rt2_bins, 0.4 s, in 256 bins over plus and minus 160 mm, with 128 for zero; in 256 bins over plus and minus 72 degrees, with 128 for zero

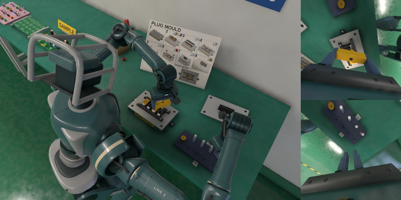R 381 -401 182, -1 0 -100, 97 -24 -1, 16. L 346 -80 161, 2 5 -100, -96 29 0, 75. Base. Camera -48 -517 944, 37 49 -79, 82 -57 2

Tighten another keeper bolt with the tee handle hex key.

0 128 128 128 128 128 128 218 125 128 128 129 128 213 102 128 128 128
